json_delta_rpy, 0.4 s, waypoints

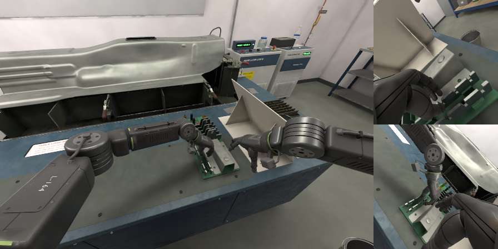R 425 -185 939, 0 0 -100, 87 50 0, 81, tips 13 -11 103, 20 89 104, 5 90 105, -8 33 56, -18 32 50. L 547 -86 800, 0 0 -100, -27 96 0, 12, tips 12 -27 104, 20 -52 105, 5 -52 105, -8 -34 56, -18 -33 50. Base. Head 0 40. Camera 139 -1 1327, 76 0 -65, 0 -100 0

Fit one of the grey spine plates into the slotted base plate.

{"right": {"position": {"x": 0.2, "y": -0.1, "z": -0.1}, "thumb": {"thumb_x": -0.2, "thumb_y": 0.3, "thumb_z": 0.1}, "index": {"index_x": 0.1, "index_y": 0.1, "index_z": 0.0}, "middle": {"middle_x": -0.4, "middle_y": 0.0, "middle_z": 0.0}, "ring": {"ring_x": 0.0, "ring_y": 0.1, "ring_z": -0.1}, "little": {"little_x": 0.2, "little_y": 0.0, "little_z": -0.1}}, "left": {"position": {"x": 0.2, "y": 0.0, "z": -2.4}, "rotation": {"roll": 0.0, "pitch": -0.3, "yaw": 0.0}, "grip": 0.05, "thumb": {"thumb_x": 0.0, "thumb_y": -5.0, "thumb_z": 0.0}, "index": {"index_x": 0.0, "index_y": 4.0, "index_z": 0.0}, "middle": {"middle_x": 0.0, "middle_y": 5.0, "middle_z": 0.0}, "ring": {"ring_x": 0.0, "ring_y": 0.2, "ring_z": 0.3}, "little": {"little_x": 0.3, "little_y": 0.1, "little_z": -0.7}}, "base": {"forward": 0.3, "left": 0.3, "turn_left": 0.0}, "head": {"pan": 0.1, "tilt": 0.0}}
